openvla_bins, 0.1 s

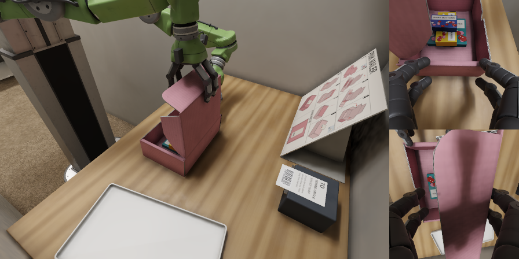R -4 -110 582, 10 78 62, 85 25 -46, 90, tips 18 -53 147, 18 54 146, -18 54 147, -18 -53 147. L 22 -97 756, -39 92 -1, -86 -36 36, 76, tips 18 47 147, 18 -45 147, -18 -46 147, -18 46 147. Base. Camera 1318, 3 -73 -68

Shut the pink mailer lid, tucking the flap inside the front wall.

119 126 132 131 124 132 182 128 128 128 128 128 128 128 128 128 128 128 128 128 128 128 128 128 128 167 128 128 128 128 128 128 128 128 128 128 128 128 128 128 128
